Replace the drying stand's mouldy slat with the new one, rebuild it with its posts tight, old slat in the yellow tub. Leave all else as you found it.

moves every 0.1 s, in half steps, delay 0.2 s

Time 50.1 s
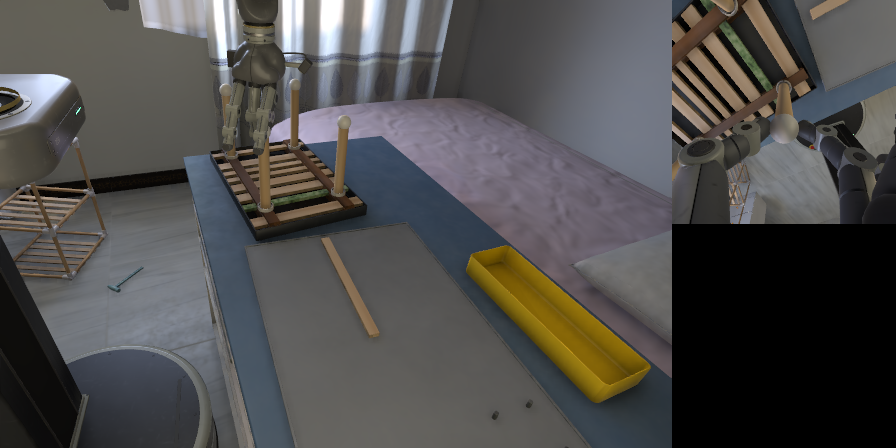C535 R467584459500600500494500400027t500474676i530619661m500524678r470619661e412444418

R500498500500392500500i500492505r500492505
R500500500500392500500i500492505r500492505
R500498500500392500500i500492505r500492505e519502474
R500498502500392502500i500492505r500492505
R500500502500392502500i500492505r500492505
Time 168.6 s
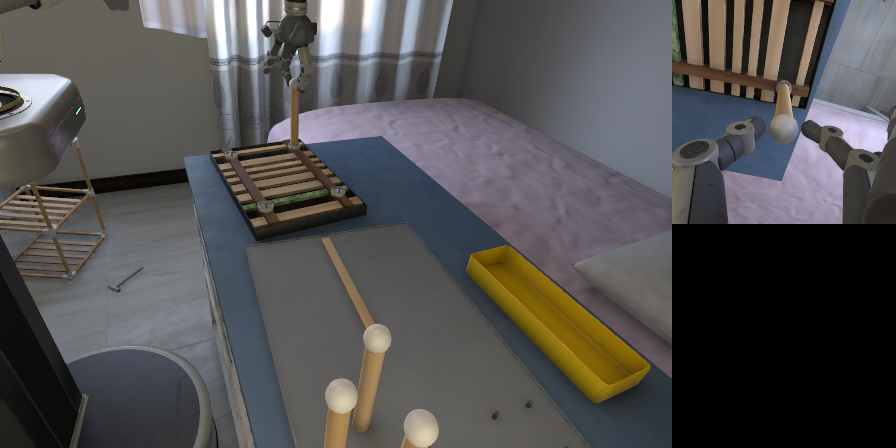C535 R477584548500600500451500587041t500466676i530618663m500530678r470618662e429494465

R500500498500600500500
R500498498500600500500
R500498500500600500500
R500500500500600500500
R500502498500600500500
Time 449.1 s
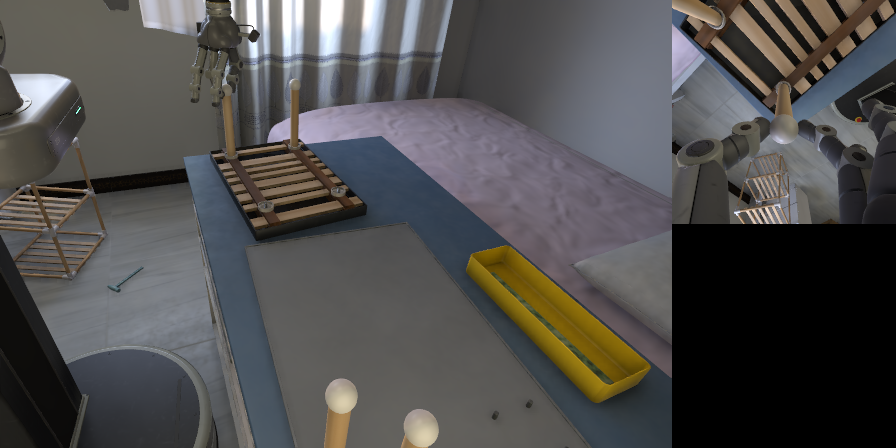C535 R433584526500600499466500406029t500472676i530594676m500525679r470595677e378463463

Rt500491500i500510495m500509499r500510495
Ri500516492m500510499r500517491
Ri500522488m500507500r500519489
Rt500499500i500515490m500501500r500516489
R500494500t500496500i500512490m500503500r500512491
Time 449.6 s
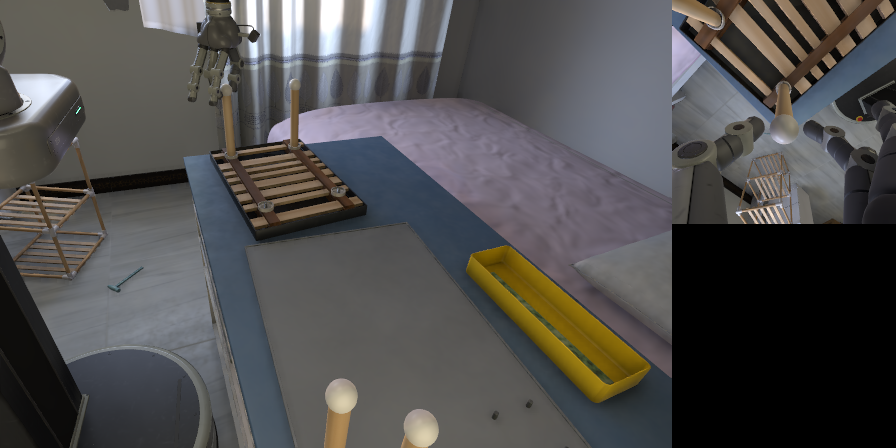C535 R433584526500600500466500406047t500464676i530607670m500534678r470607670e378463463

R500488500i500505496r500509492
R500474500i500504496r500506495
R500460500r500503497
R502444490500496500500i500505496r500505496
R509434474500492500500i500504496r500503497
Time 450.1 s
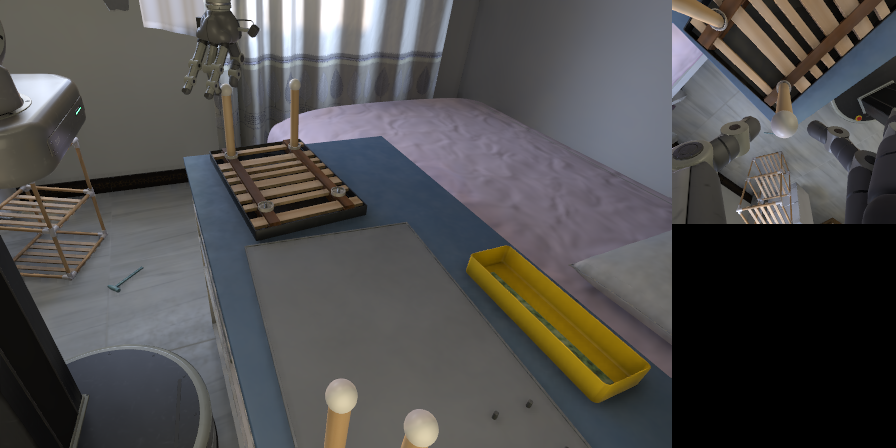C535 R433580526500600500466500406054t500460676i530618663m500538678r470622660e377461462

R519446446500484502500r500502498
R530474415500474502500i500505496
R538494393500466500500i500504497
R541502381500462500500
R543504375498460500500i500505496
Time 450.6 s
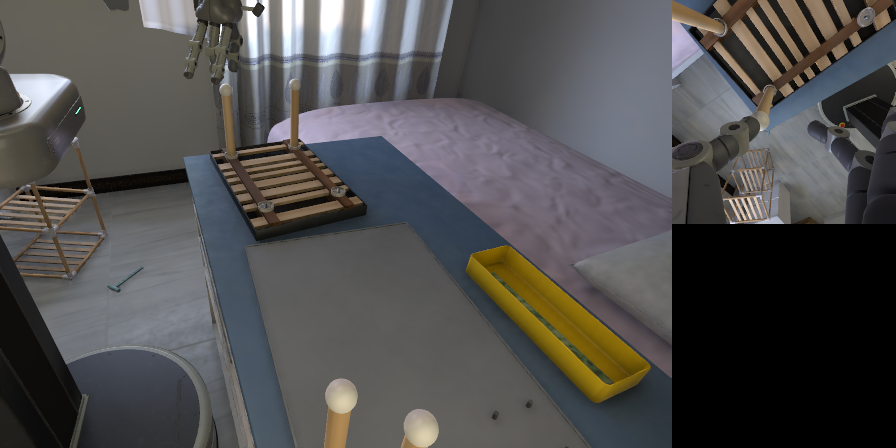C535 R438568511500600500481500402055t500460676i530618663m500538678r470625657e379451450

R543504375498462500500i500504496
R543502375498462500500
R543502375498460500500i500504496
R543504375498460500500i500503497
R543504377498462500500
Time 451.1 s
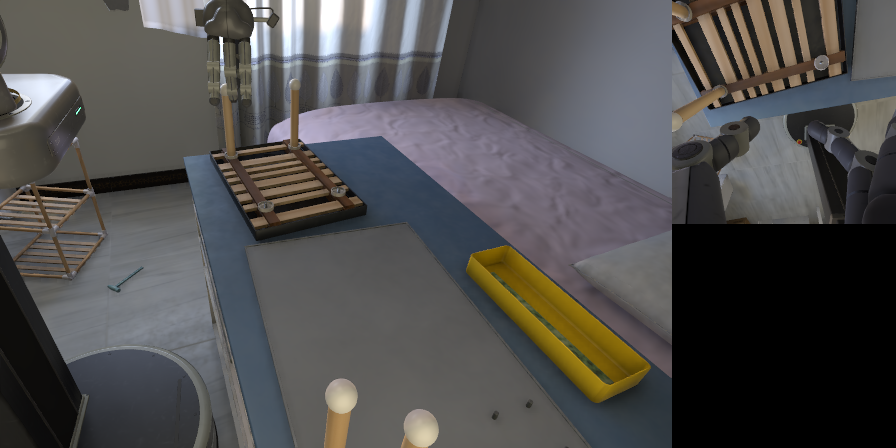C535 R450569477500600501519501402055t500460676i530620661m500538678r470625657e386441431

R543504375498462500500
R545504375498460500500i500503497
R543504375498460500500
R543502377498460500500i500503497
R545502377498460500500i500503497
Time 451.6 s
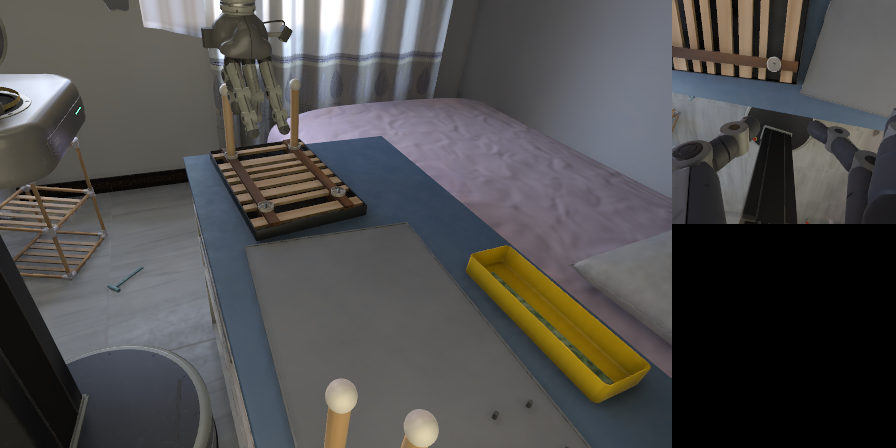C535 R462570442500600501555501416055t500460676i530619662m500538678r470625657e391437416

R543504375498460500500i500506494
R543504375498460500500
R543504375498460500500
R545504377500460498500e542512491
R545504377500460498500
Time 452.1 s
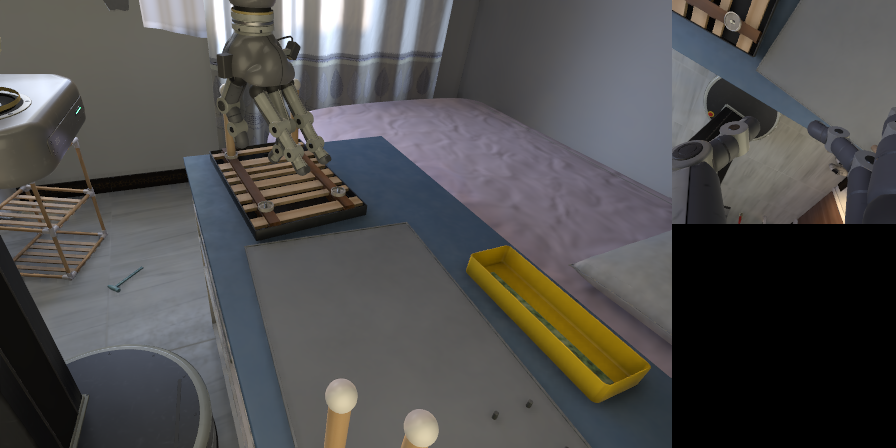C535 R472571411499600500580501440055t500460676i530618663m500538678r470625657e398437409

R543502375498460500500
R543504375498460500500
R543504375498460498500
R543504377498460498500
R543502375498460500500
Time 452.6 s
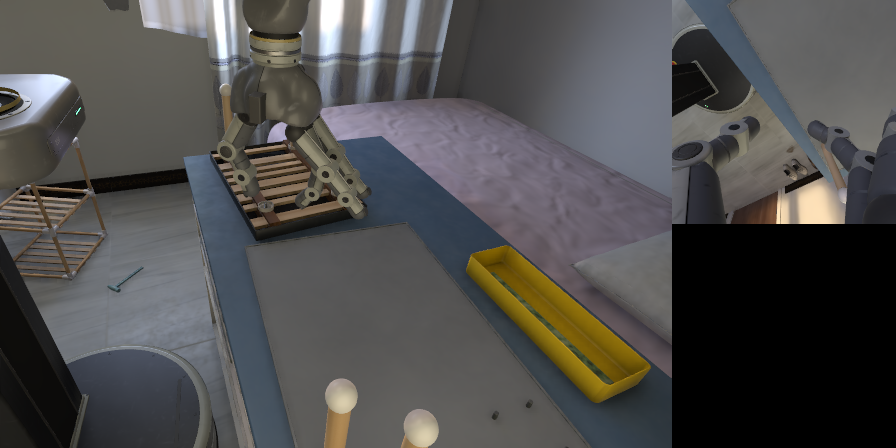C535 R486572373499600500598501478055t500460676i530619662m500538678r470625657e413441404

R543504375500460500500
R543504375500460498500
R543504375500460498500
R543504377498462498500
R543504381498462498500
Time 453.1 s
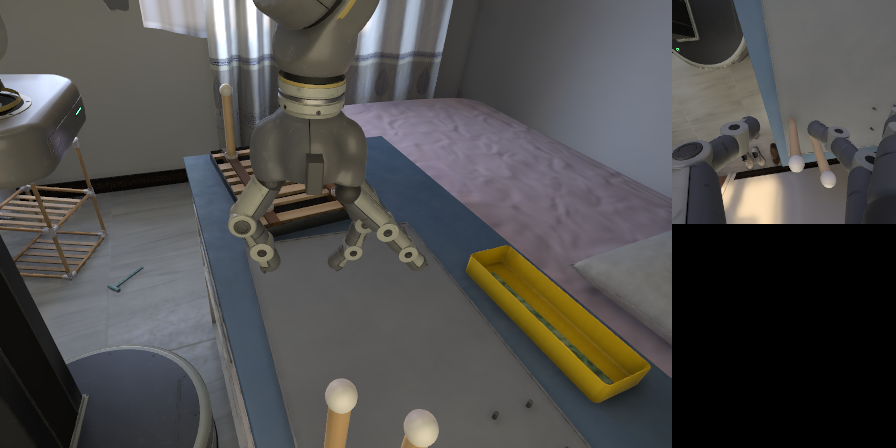C535 R498573339499600500599501517055t500460676i530619662m500538678r470625657e429450389

R534516401500468498500
R524534427500476498500
R515542456498486498500e529536473
R506538484498494498500
R502524500
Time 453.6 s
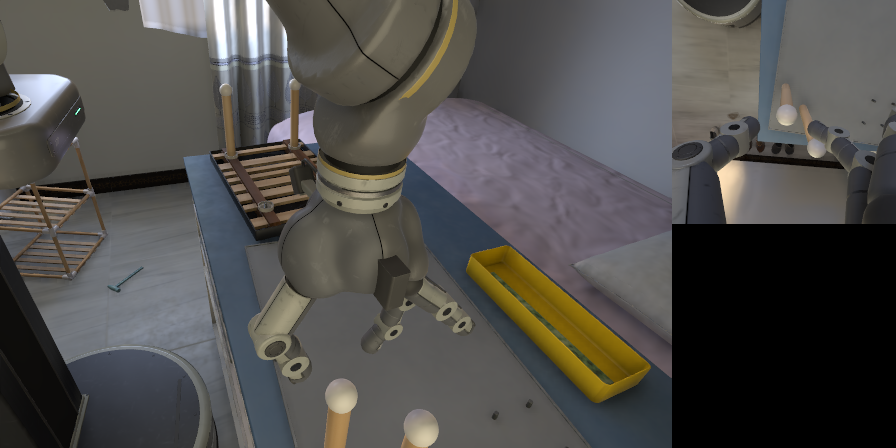C535 R507579312499600501590500544055t500460676i530619662m500538678r470625657e441463370

hold
hold
R500500502
hold
hold
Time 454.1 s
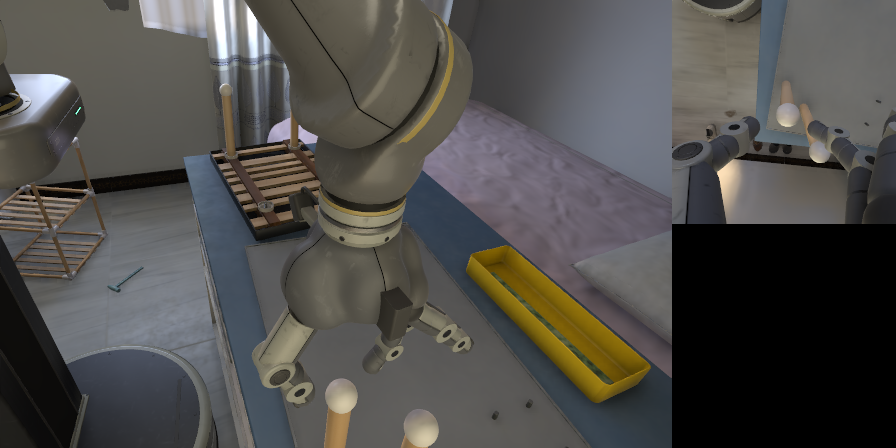C535 R507583311500600500589500546055t500460676i530619662m500538678r470625657e443466369

R502514500t500505500m500495500
R506530502
R506538502m500495500
R504536502t500505500m500495500
R502526502m500495500
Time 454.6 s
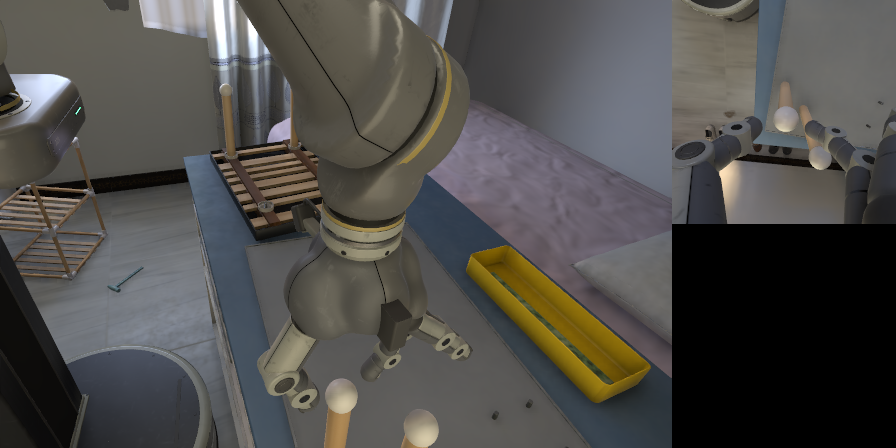C535 R508588311500600500589500546048t500463676i530619662m500534678r470625657e445468369

R500516502t500504500m500495500
R500506500t500504500m500495500
R500502500t500504500m500495500
Rt500504500m500495500
Rt500504500m500495500
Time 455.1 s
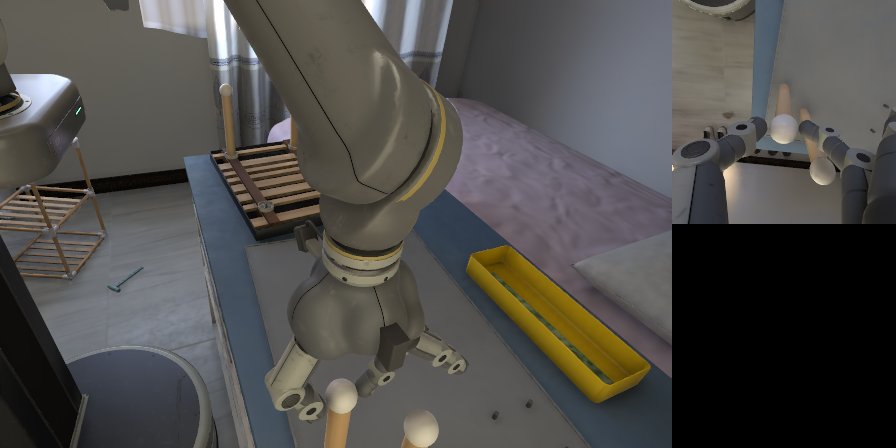C535 R509593312500600500589500546036t500468676i530619662m500528678r470625657e447471368

Rt500499500m500499500
Rt500505499i500504496m500491497r500497502
Rt500510497i500501499m500483494r500493506
Rt500515495i500497503m500479491r500493506
Ri500495504m500480492r500492506
Rt500515495i500494504m500479492r500492506
